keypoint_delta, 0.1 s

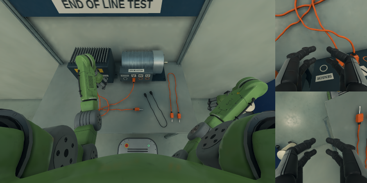R 492 644 238, 0 100 0, -95 0 30, 26, tips 18 -21 146, 18 21 146, -18 21 146, -18 -21 146. L -273 663 422, 1 100 6, -96 -1 28, 27, tips 18 22 147, 18 -22 147, -18 -22 146, -18 22 146. Base. Head 0 61. Camera 771, 0 87 49, 100 0 0

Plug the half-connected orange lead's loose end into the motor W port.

R500500500t500500500i500501500m500501500r500499500 L544500471504501510503501485i500500500m500500500r500500500 B500500500 E500500
